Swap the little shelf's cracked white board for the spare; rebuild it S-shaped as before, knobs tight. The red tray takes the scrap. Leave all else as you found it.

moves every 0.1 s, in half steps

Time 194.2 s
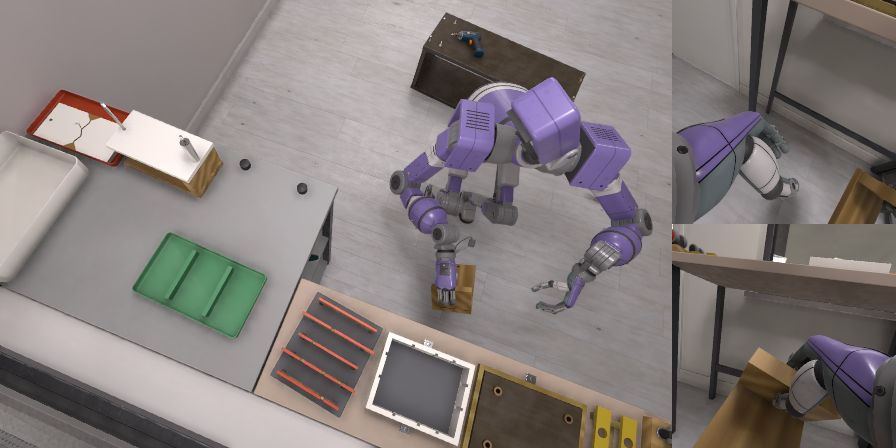C570 R609800293530577444464455418018t514530624i521562625m504563625r487563621e577807403 L672785290427568502472467590040t515481624i521426625m504426625r488425622e758776350

R544402474478492494500 L461442483518486523500
R544402474477492492500 L464448486515488522500
R542404475479492491500 L472458489514490518500
R540412476480494493500 L482472492510492513500
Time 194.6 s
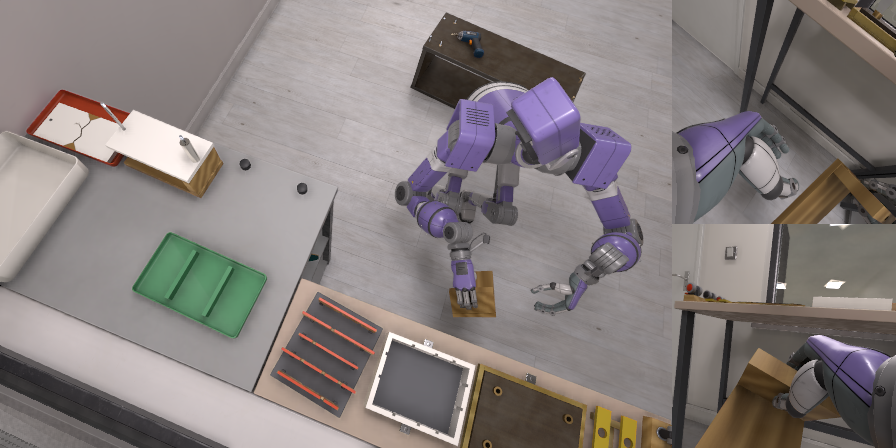C570 R618780287536566434466444425018t514530624i521562625m504563625r487563622e582808392 L664774288417556503471453583040t515481624i521426625m504426625r488425622e750777341

R531428481483496496500 L490484495
R523448487488496496500
R512470493t506547472i499473488r501492497
hold
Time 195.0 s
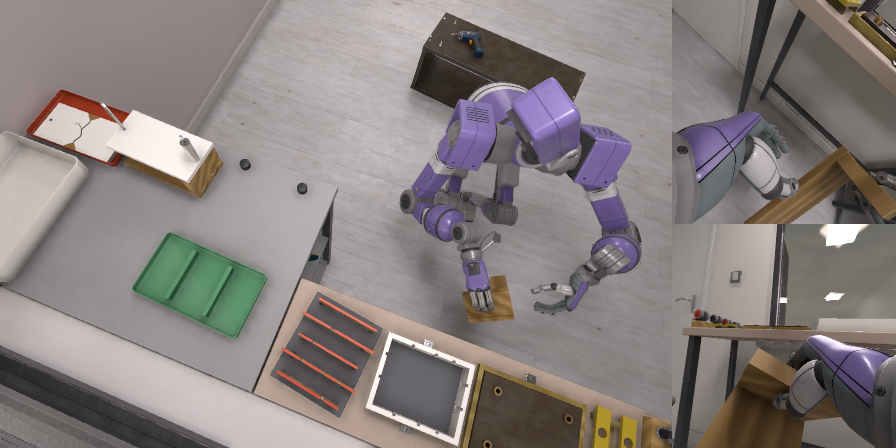C570 R623768283539559430467438429018t514530624i521562625m504563625r487563622e585807384 L663772287415553502470450581040t515481624i521426625m504426625r488425622e749778340

hold
R498500501499500498500
Re494498502
hold
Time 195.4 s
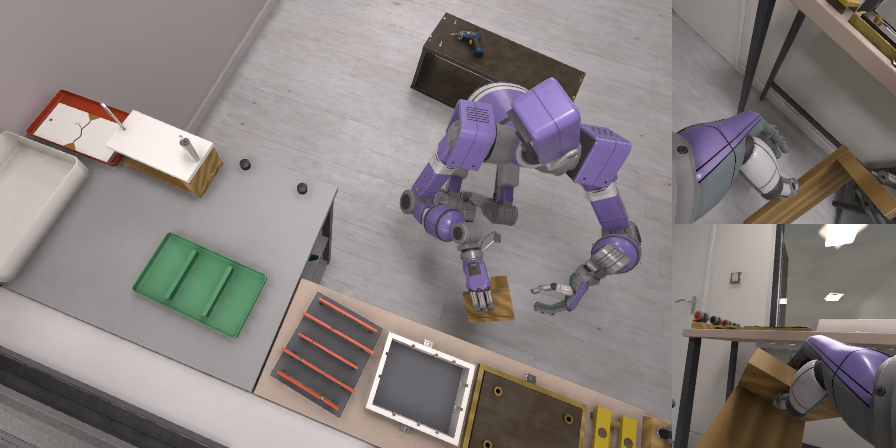C570 R623768283540558429467438429018t514530624i520562625m504563625r487563621e585807384 L663772287415553502471450581040t515481624i521426625m504426625r488425622e749778340

hold
hold
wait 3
L499500503
hold
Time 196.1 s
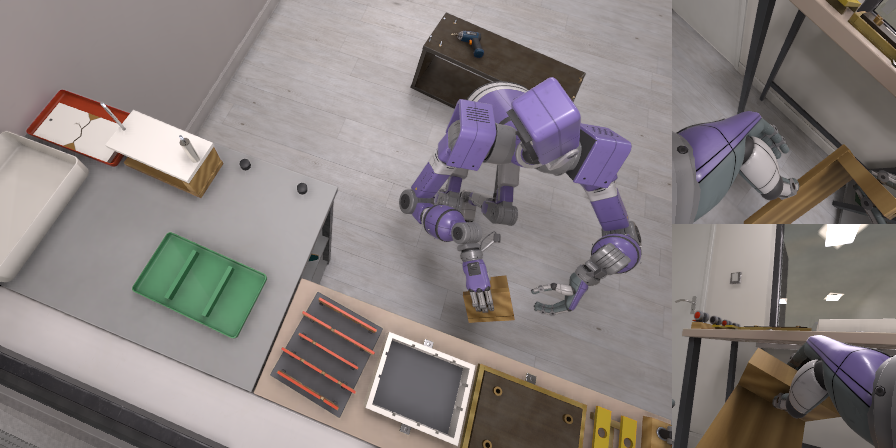C570 R623768283540558429467437429018t514530624i520562625m504563625r487563621e585807384 L663772287415553502471450581040t515481624i521426625m504426625r488425622e749778340

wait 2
Rt507547471i500472487
R501494502 L500494500
R501486502e513494499 L500488500e497492499
R501478502e519488499 L500480500e496486500
